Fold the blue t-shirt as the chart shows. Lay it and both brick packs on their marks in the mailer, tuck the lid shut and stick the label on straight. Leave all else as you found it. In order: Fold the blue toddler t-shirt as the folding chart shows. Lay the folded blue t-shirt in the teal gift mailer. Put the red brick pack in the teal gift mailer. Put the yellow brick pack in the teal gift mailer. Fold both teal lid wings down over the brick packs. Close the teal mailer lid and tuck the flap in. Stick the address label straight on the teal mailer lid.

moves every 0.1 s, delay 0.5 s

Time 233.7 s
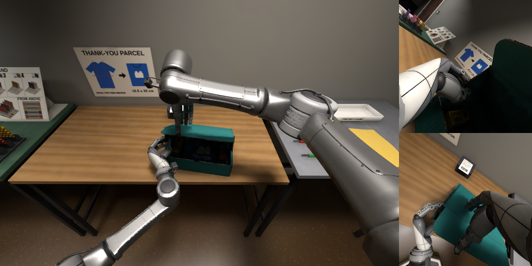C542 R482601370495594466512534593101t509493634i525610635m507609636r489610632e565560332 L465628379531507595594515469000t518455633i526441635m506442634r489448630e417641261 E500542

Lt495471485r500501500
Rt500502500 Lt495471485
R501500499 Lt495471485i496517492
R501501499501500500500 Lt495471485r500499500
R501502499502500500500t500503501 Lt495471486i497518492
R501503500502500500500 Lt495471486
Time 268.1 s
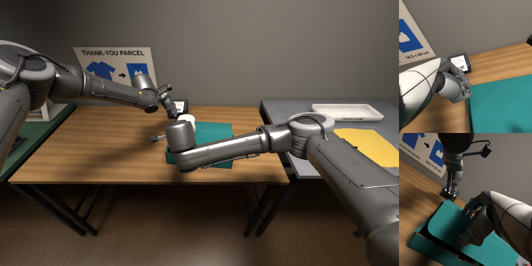C542 R486618377502594533506467594058t512513634i525587635m506587635r489583631e572574328 L471623420538592492507489401000t518455633i524442634m506441635r489442632e416536328 E500542

Rt499503500 L510507502500502502500t502480492
Rt499503500 L507504500500501502500t501490496i499508497m500503499
Rt499504500 Lt500499499i501504499m499500500
Rt499504500 Li501503499
Rt499504500
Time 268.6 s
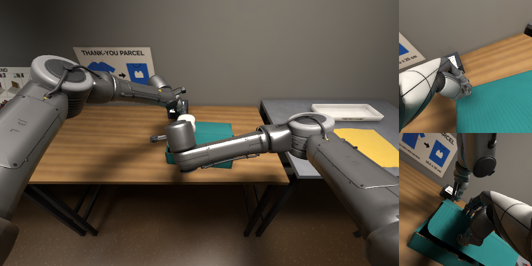C542 R485618377502594533506467594058t512513634i525587635m506587635r489583631e572574328 L481629424530595488502487401000t518453634i525443636m506445635r489445632e429545331 E500542

Rt498505500 Lm501501500
Rt498505500
Rt498505500
Rt498505500
Rt498504499
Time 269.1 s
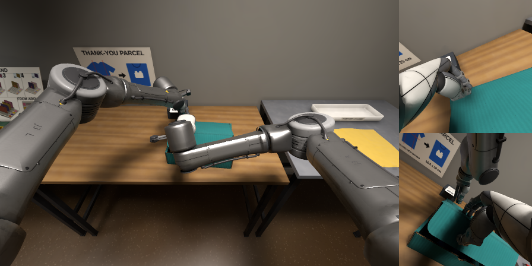C542 R486618377502594533506467594058t512513634i525587635m506587635r489583631e572574328 L483631425527595487501486401000t518454634i526444636m506446635r489445632e431546331 E500542

Rt498504499
Rt498504499
Rt499504500
Rt499504500
Rt499504500 Li499503499
Rt499504500 L500502498
Rt498504500 L500503498
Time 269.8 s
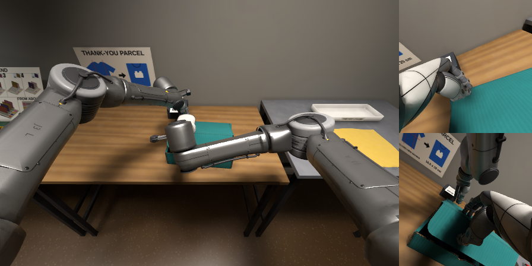C542 R486618377502594533506467594058t512513634i525587635m506587635r489583631e572574328 L483631425527595487501486401000t518454634i526444636m507446635r489445632e431546331 E500542

Rt498504500 L501504498
Rt498505500 L501503499
Rt498506500i500498500 L500503498
Rt498505500 L500505498r500499500
R500500500t498505500 L500506498
Rt499504499i500499500 L500506497
Rt499503499
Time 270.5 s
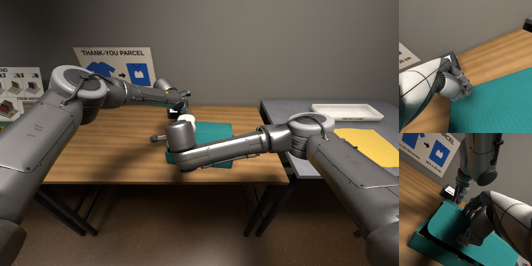C542 R486618377502594533506467594058t512513634i525587635m506587635r489583631e572574328 L483633425527595487501487401000t518454634i525444636m507446635r489446631e432548332 E500542

Rt499503500
Rt499503500i499500500
Rt499504500
Rt499505500i500499500r500499500
R500500500501500500500t499506500
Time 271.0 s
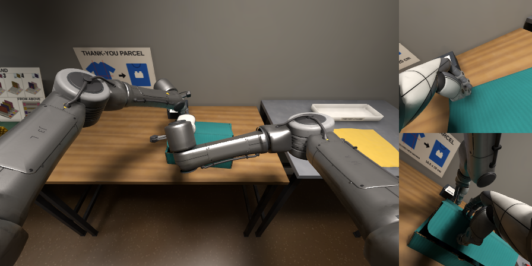C542 R485618377502594533506467594058t512513634i526587636m506587635r489583631e572574329 L483634426527595488501487401000t518454634i525444636m507446635r489448629e432549332 E500542

R500500501502500499500t500503500
R500501501503501499500t500499500i499500500r500501500
R501501501504501500500i500501500m500501500 L500505497
R501501501504500500500
R501501501504500499500i500501500
R501502501505500499500t500502500i500499500r500505500
R501502502505500500500t501510500i499496500m500498500r500501500
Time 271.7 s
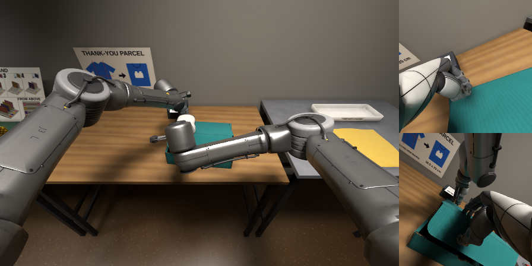C542 R485618377502594535506465593058t512512634i525586636m506586635r489582631e571575329 L483634426527596488501487401000t518454634i525444636m507446635r489447629e432549332 E500542

R501502502505500500500t501510500r500498500
R501502502504500500500t501510500r500496500e498500500
R501501502504500499500t501509500e499500500
R501501502505500499500t500509500e498501500
R501502502504500500500t500509500
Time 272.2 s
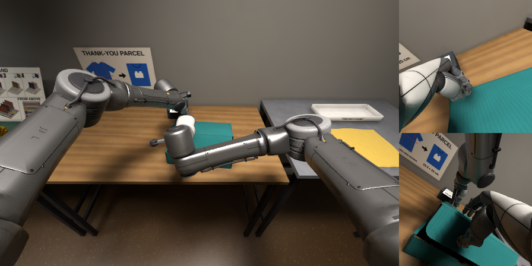C542 R485618378503591542507458591063t512507634i525587636m506587635r489586632e571576328 L483634426527596488501487401000t518454634i525444636m507446635r489448629e433549332 E500542

R501501502503500500500t500508500
Rt500507500
R500501501502500500500t500507500
Rt500507500 Lt500496499i499504499m499500500
Rt500507500
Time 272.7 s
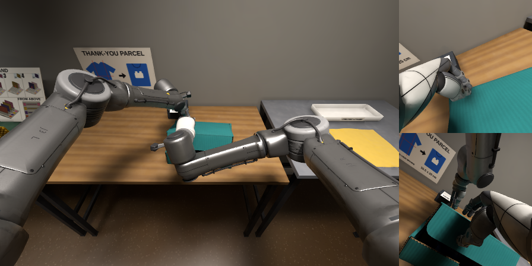C542 R486619379504587548506452587058t512510634i524583636m506585635r489582632e570576328 L483634426527596488501487401000t518454634i525444636m507446635r489448629e433549332 E500542

Rt500507500
Rt500507500 Li499503499
Rt500507500
R500501501t500507500
R500503501t500507500
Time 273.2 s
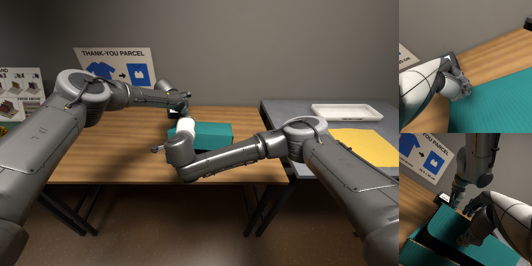C542 R486619380503586550506449586057t512511634i524583636m506585635r489582632e570577328 L483634426527596488501487401000t518455634i525444636m506446635r489448629e433549332 E500542

R500504501t500507500
R500505501t500506500
R500505501t500506500
R500505501t500506499 Li499502499
R500506500500501500500t500506499
R500506500t500506500 Lt501497499
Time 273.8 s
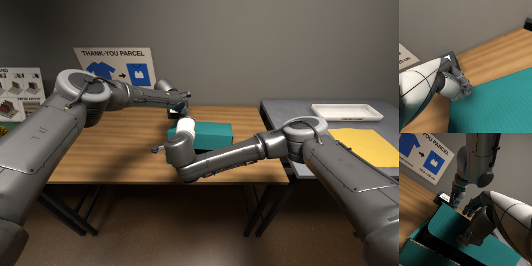C542 R486620380503586550506449586056t512512634i524583636m506585635r489582632e570577328 L483634426527596488501487401000t518455634i525444636m506446635r489448629e433549332 E500542

R500505500500500500500t500505500
R500505500t500505500 Li500503499
R500505499500500500500t500505500 L500505497
R500505499499500500500t500505500
R500506500t500505500
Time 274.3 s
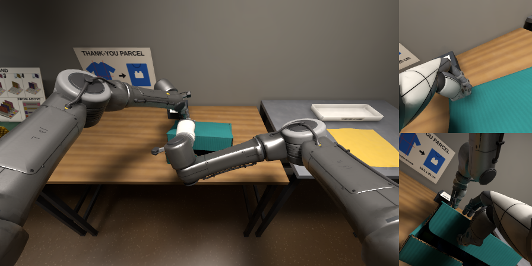C542 R486623380504587550507450586055t512513634i524583636m506585635r489582632e569579327 L483634426527595488501487401000t518454634i525443636m506446635r489448629e433549332 E500542

R500506500t500505500
R500505500t500506500
R500505500t500506500e499500500
R500506500499500500500t500506500
R500505501t500506500
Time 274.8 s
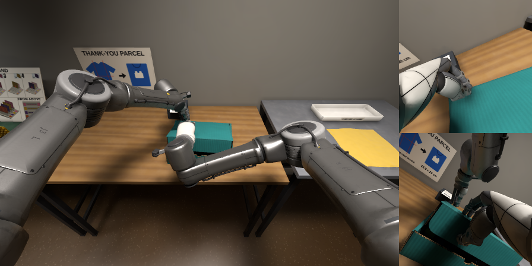C542 R486625379504587549507451587056t512512634i524583636m506585635r489582632e569580327 L483634426527595488501487401000t518454634i526444636m506446635r489448629e433550332 E500542

R500505501t500506500 L500504497
R500504500t500507500 Li499503499
R500504500t500507500 L500504497
Rt500507500
hold
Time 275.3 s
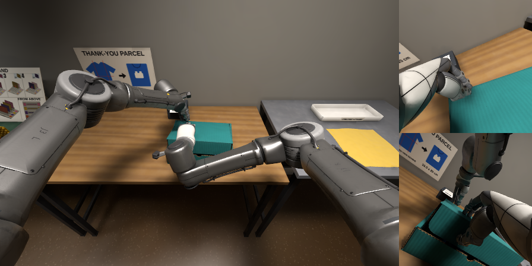C542 R485627379504588548506452587057t512511634i524583635m506585635r489582632e569581327 L483634426527595488501487401000t518454634i526444636m506446635r489448629e433550332 E500542

L500504497
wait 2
R501501501499500500500
R501501501498500500500
R500502501497501501500
R500502501496501501500
R501502501495500500500
R501502501494500500500
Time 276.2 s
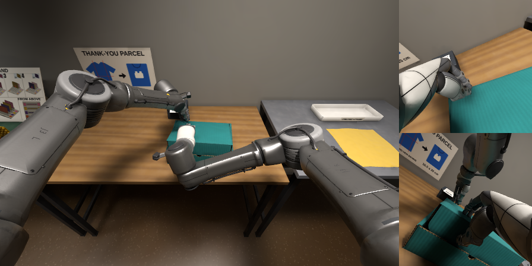C542 R485629379504588548506452587058t512511634i524583635m506585635r489582632e569582327 L483635426527595488501487401000t518454634i525444636m506446635r489448629e433550332 E500542

R501502501494500500500
R501501501494500500500
R501501501494500501500
R500502500494500501500e501495502
R500502500494500500500 Le504504500
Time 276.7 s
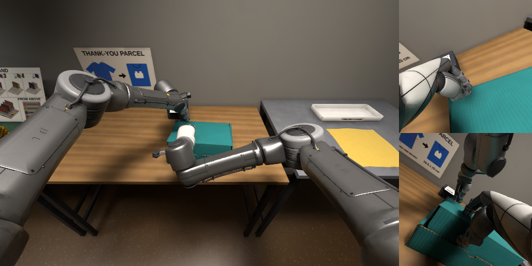C542 R485629378503591542507458590058t512510634i524583635m506586635r489582632e570581327 L483635426527595488501487401000t518454634i525444636m506446635r489448629e433550332 E500542

R500501500494500500500t501508499i500497500m500496500r500497500
R501501499493500500500t500508499m500497500
R501501499493500501500t500508499i501496499m500496500r500497500
R500500499494500501500t500508499i500495499m500496500r500497500
R500500499494500500500t500508500 Lt501496499
